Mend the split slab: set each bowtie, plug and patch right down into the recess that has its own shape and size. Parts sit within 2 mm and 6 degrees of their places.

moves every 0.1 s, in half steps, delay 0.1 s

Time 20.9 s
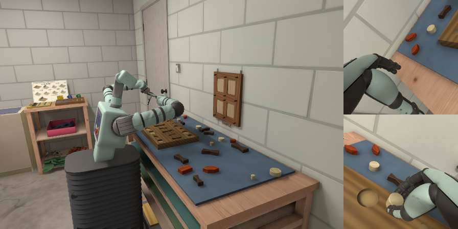C516 R494621661486593533592500538021t514522604i518555605m504555604e502581562 L454608733500600499401500486080t513510603i518411604m503410605e362571707

B500549499
B500543500
B500536500
B500529500
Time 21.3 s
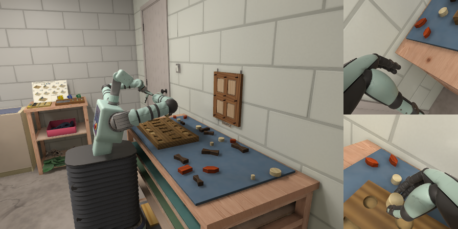C516 R486621680486593533592500538021t514522604i518555605m504555604e493581582 L446608752500600499401500487080t513510603i518411604m503410605e354571728

B500522500
B500514500
hold
hold
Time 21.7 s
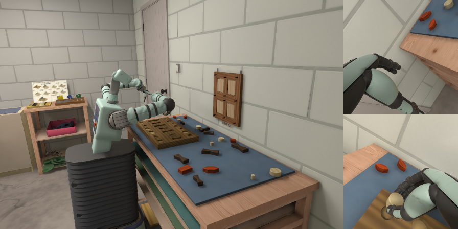C516 R482621688486593533592500538021t514522604i518555605m504555604e489581592 L443609760500600499401500487080t513510603i518411604m503410605e350571737

hold
hold
Rt501515496
hold
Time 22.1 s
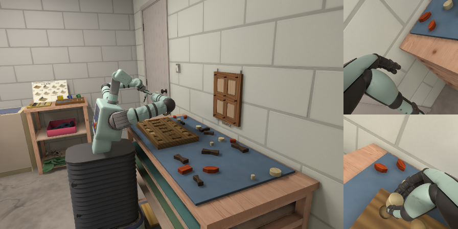C516 R483621687486593534592500538021t514522604i518555605m504555604e489581592 L443608759500600499401500487080t513510603i518411604m503410605e350571737

hold
hold
R497508494
R495518493
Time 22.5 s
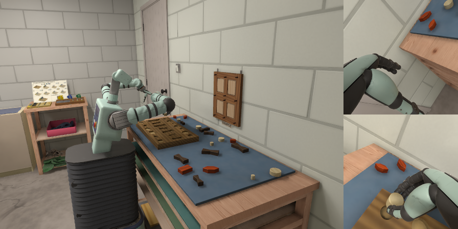C516 R483622688486593533592500538021t513522604i518555605m504555604e489581592 L443608760500600499401500487080t513510603i518411604m503410605e350571737

R495520495
R497516496500498500500
hold
R497500496
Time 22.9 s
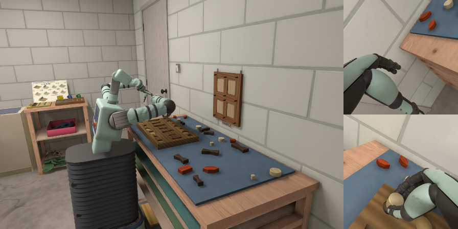C516 R482626687486593533592500539021t513522604i518555605m504555604e490583592 L443608760500600499401500487080t513510603i518411604m503410605e350571737

hold
hold
R498500500498500500500
R494502501
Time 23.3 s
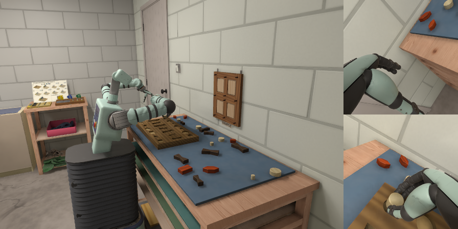C516 R482626687486593533592500539021t513522604i518555605m504555604e490584592 L443608760500600499401500487080t513510603i518411604m503410605e350571737

R494502499
R498502498
R500502498
R499504496
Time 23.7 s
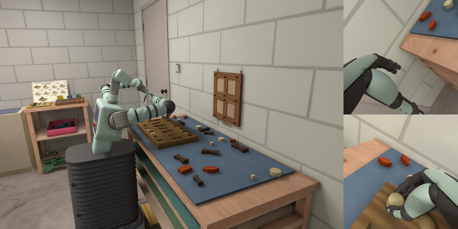C516 R481628688486594532592500539021t513522604i518555605m504555604e489584593 L443608760500600499401500487080t513510603i518411604m503410605e350571737

R499504496
R499504496
R500508498
R500508498
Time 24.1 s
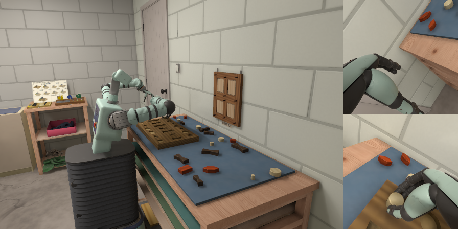C516 R481629688486594533592500539021t513522604i518555605m504555604e489585593 L443608760500600499401500487080t513510603i518411604m503410605e350571737

hold
Rt500516496i499489497
hold
Rt500516495
Rt500513497i500491498
R500502498t500504499i500497499m500499500
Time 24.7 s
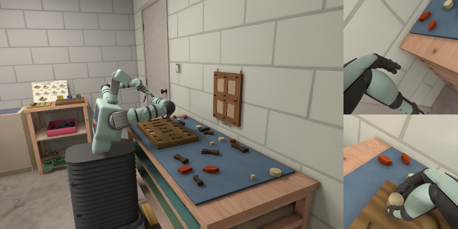C516 R481629688486594533592500539021t513522604i518555605m504555604e489585593 L443608759500600499401500487080t513510603i518411604m503410605e350571738

R500498498t500499500i500501500m500501500
R500494498t500499500i500501500m500502500
R500488498t500499500i500502500m500503500
R497478496t500498500i500503500m500503500
R495472497498502498500t500501500i500501500m500499500
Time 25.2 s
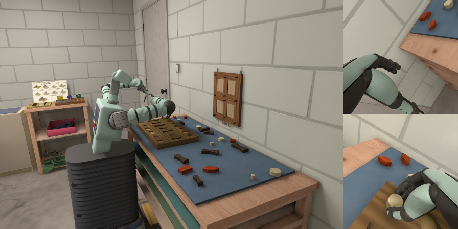C516 R481628688486594532592501539026t513519605i518557605m504557604e489585593 L443608760500600499401500487080t513510603i518411604m503410605e350571737

R487478496487500494500
R481488498475500488500m500499501
R479492498471500487500m500501501
R479492498471500487500m500502501
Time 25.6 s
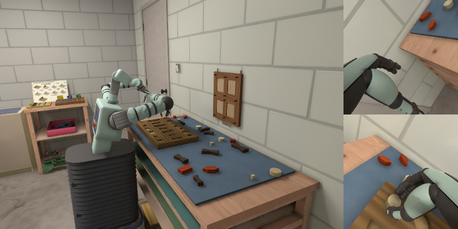C516 R479625687491598520592500538025t513520605i518558605m504556604e486579597 L443608760500600499401500487080t513510603i518411604m503410605e350571737

R485494497471500487500
R491500498475500488500
R496506499487500494500
R500510498496500499500
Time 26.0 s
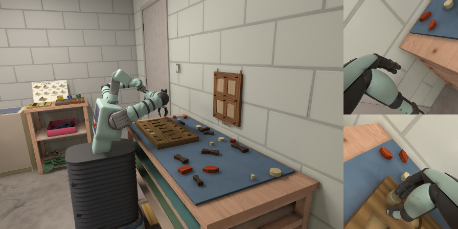C516 R476625687500600501592500539025t513520605i518558605m504558605e480573605 L443608760500600499401500487080t513510603i518411604m503410605e350571737

R501512496
R499518496i500501500m499501500
R499522496
R502522498i499502500m499502501
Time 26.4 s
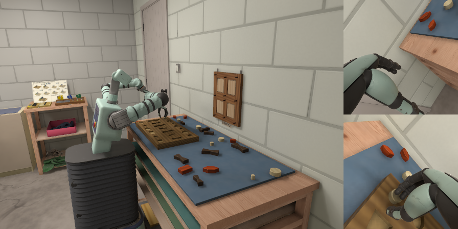C516 R477627687501600500592499539025t513520605i518557605m504557604e479574607 L443608759500600499401500487080t513510603i518411604m503410605e350571737

R502522498i499503501
R499526496m500503502
Ri500504502m500504502
Ri500505502
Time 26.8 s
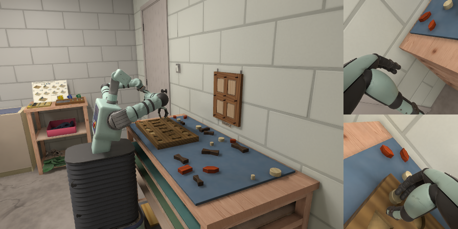C516 R477628687502600501592498539024t513520605i518556604m503556604e479575607 L443608759500600499401500487080t513510603i518411604m503410605e350571738

Rm500505502
Ri500506503m500505503
R501520496t499497500i500509503m501509503
R506496487t499495500i500513502m501512503
R517472472i500515501m501513502
R536466444i499511500m500510501
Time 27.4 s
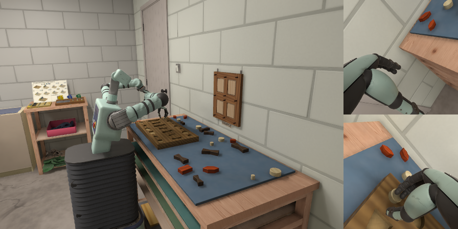C516 R477627686501600501592499539031t513518605i518561606m504562606e480574606 L443608760500600499401500487080t513510603i518411604m503410605e351571738

R547472418t500499500i500499499m499499499
R553484406i500494499m499495498
R555492406
R557498405m500497499
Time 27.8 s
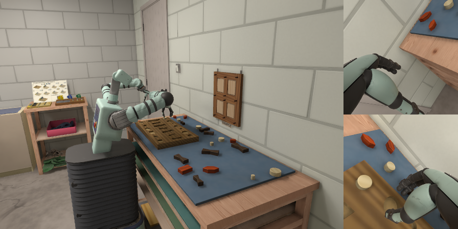C516 R487622671500600501592500539039t512515605i518567606m503567606e488571589 L443608759500600499401500487080t513510603i518411604m503410605e350571737

R557500407
R557498407
R557496405
R557496405
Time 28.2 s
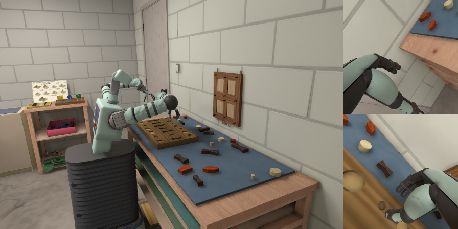C516 R500622650500600500592500539037t512515605i518564605m503564605e493572567 L443608760500600499401500487080t513510603i518411604m503410605e350571737

R557498407
R558498409
R557498407
R555498408
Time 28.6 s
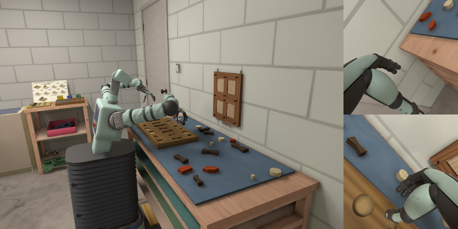C516 R513622630500600500592500539037t512515605i518564605m503564605e492576545 L443608759500600499401500487080t513510603i518411604m503410605e350571737

R555498408
R557498407
R557498407
R557498407
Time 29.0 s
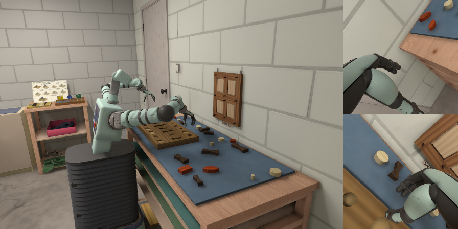C516 R526622609500600500592500539037t512515605i518564605m503564605e485578527 L443608759500600499401500487080t513510603i518411604m503410605e350571737

R556498410
R556496410
R555498408
R556500410
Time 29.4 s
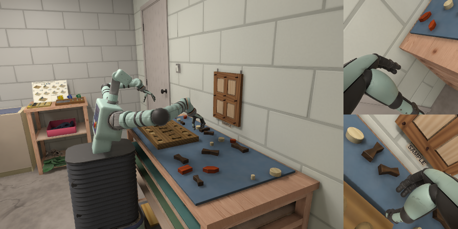C516 R539622589499600500592501539037t512515605i518564605m503564605e478579516 L443608759500600499401500487080t513510603i518411604m503410605e350571737

R556504410
R551514417
R543522428
R527528452
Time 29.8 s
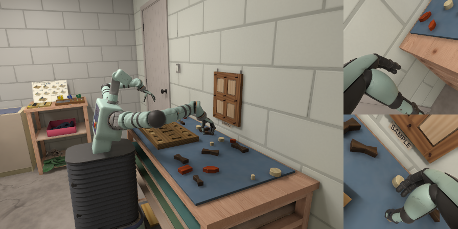C516 R551624570499600500592501539037t512515605i518564605m503564605e474580511 L443608759500600499401500487080t513510603i518411604m503410605e350571737

R512526477
R503514493
hold
hold
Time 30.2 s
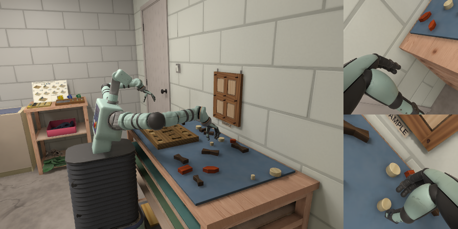C516 R556629563499600500592500539037t512515605i518564605m503564605e474582511 L443608759500600499401500487080t513510603i518411604m503410605e350571737

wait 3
R498498500
hold
R496498501
hold
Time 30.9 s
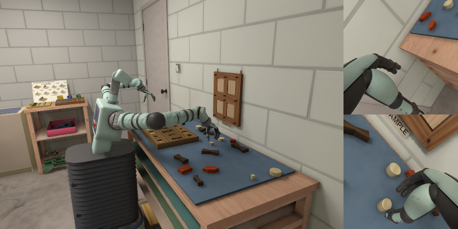C516 R556629563500600500592500539037t512515605i518564605m503564605e474582511 L443608759500600499401500487080t513510603i518411604m503410605e350571737

hold
R500510500
R500524500500502498500t500502500i500498500m500498500
R498528498t500504500m500499500
